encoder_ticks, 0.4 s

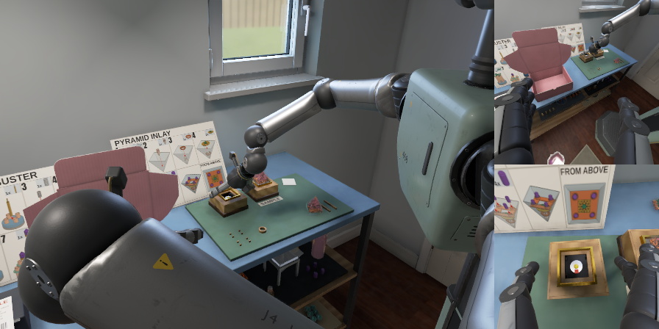R joints 69 60 -96 97 -60 -54 -103, 579 -470 91, 44 -49 -75, -73 -68 2, 119, tips 0 -70 145, 23 95 136, 0 67 146, -23 95 136. L joints 75 64 -55 89 -71 41 136, 579 236 418, 13 -86 -49, -99 -15 -1, 126, tips 0 76 145, 23 -74 147, 0 -74 147, -23 -74 147. Torso joints 873. Base. Camera 378 642 750, 11 -89 -44, -99 -13 2
2836,2726,961,3150,1365,1431,878,119,0,-70,145,23,95,136,0,67,146,-23,95,136,2898,2771,1420,3063,1240,2519,3600,126,0,76,145,23,-74,147,0,-74,147,-23,-74,147,873,0,0,2048

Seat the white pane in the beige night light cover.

2839,2727,965,3153,1353,1432,885,116,0,-69,145,23,103,129,0,66,147,-23,103,129,2898,2771,1420,3063,1240,2519,3600,126,0,76,145,23,-74,147,0,-74,147,-23,-74,147,873,0,0,2048
